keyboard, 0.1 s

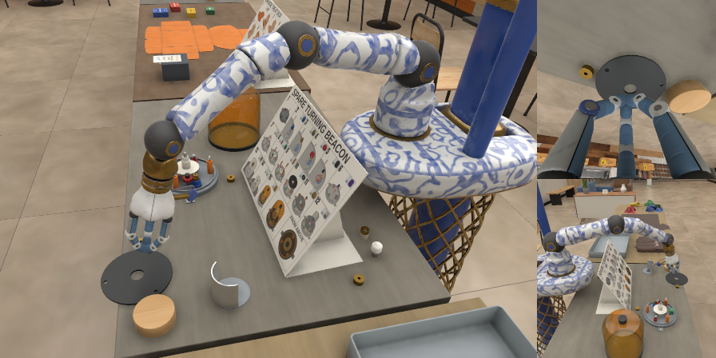R -239 650 615, -24 96 -16, 14 -13 -98, 0, tips 0 -8 147, 6 3 148, -7 3 147. Base. Camera 722, 2 60 80, 100 -4 0

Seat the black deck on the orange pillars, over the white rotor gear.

> a4 f9 s5 e1
